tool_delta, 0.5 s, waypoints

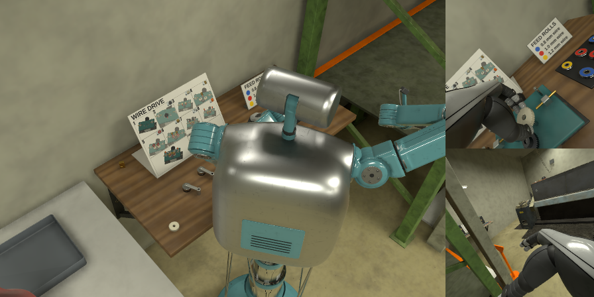R 715 1039 1107, 47 52 71, 82 4 -57, 96, tips 15 -12 123, 21 106 124, 4 106 125. L 152 1335 1335, -1 100 0, 67 0 -75, 33, tips 15 -22 125, 24 -69 125, 7 -70 126. Base. Camera 1461, 0 73 68, 100 0 0

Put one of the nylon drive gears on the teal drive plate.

R500500500 L502501508500501501485t502489498i500504499m500506498 B500500500
